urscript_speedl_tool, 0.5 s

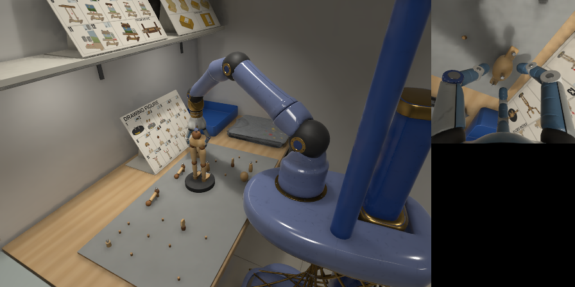R -102 630 1093, -1 100 0, -88 -1 47, 55, tips 0 -36 147, 31 18 147, -31 18 147. Base. Camera 1514, -1 50 87, 100 3 0

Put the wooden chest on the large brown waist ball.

speedl(in_tool([0.002, 0.001, 0.054, 0.00, 0.00, -0.02]), a=5)
rq_move(212)
set_thumb([0.000, 0.026, -0.008])
set_index([-0.028, -0.016, -0.013])
set_middle([0.028, -0.016, -0.012])
set_base([0.000, 0.000, 0.000])
